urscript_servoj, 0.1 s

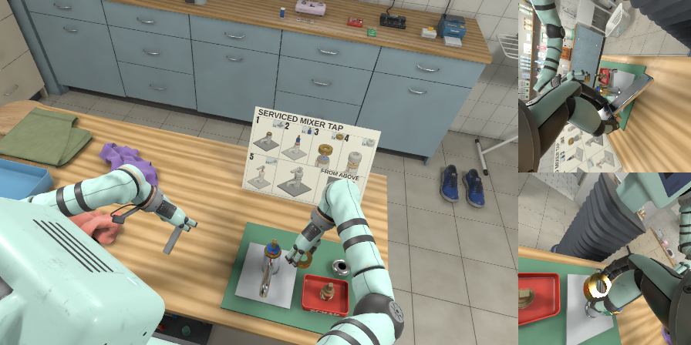R joints 47 43 -34 73 148 -142 -52, 442 -253 170, -1 -1 -100, -76 66 0, 42, tips 13 11 104, 18 66 105, 3 65 105. L joints 44 46 -44 112 94 -71 -33, 433 69 211, 41 -10 -91, 24 97 0, 21, tips 13 -20 105, 18 -53 106, 3 -54 105. Torso joints 354. Base. Camera -51 -203 1001, 67 11 -74, 23 -97 6
servoj([0.8264, 0.7506, -0.5933, 1.2687, 2.5877, -2.4712, -0.8998]) # right
rq_move(123) # right
set_thumb([0.013, 0.011, 0.104]) # right
set_index([0.018, 0.066, 0.105]) # right
set_middle([0.003, 0.065, 0.105]) # right
servoj([0.7720, 0.7966, -0.7709, 1.9576, 1.6460, -1.2442, -0.5754]) # left
rq_move(190) # left
set_thumb([0.013, -0.020, 0.105]) # left
set_index([0.018, -0.053, 0.106]) # left
set_middle([0.003, -0.054, 0.105]) # left
set_torso([0.354])
set_base([0.000, 0.000, 0.0000])

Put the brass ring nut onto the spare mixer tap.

servoj([0.9913, 0.6945, -0.7487, 1.1951, 2.6612, -2.4608, -0.9376]) # right
rq_move(170) # right
set_thumb([0.014, 0.032, 0.100]) # right
set_index([0.017, 0.053, 0.103]) # right
set_middle([0.003, 0.057, 0.103]) # right
servoj([0.7723, 0.7979, -0.7702, 1.9598, 1.6473, -1.2445, -0.5741]) # left
rq_move(238) # left
set_thumb([0.015, -0.041, 0.098]) # left
set_index([0.017, -0.038, 0.100]) # left
set_middle([0.003, -0.048, 0.103]) # left
set_base([0.000, 0.000, -0.0003])
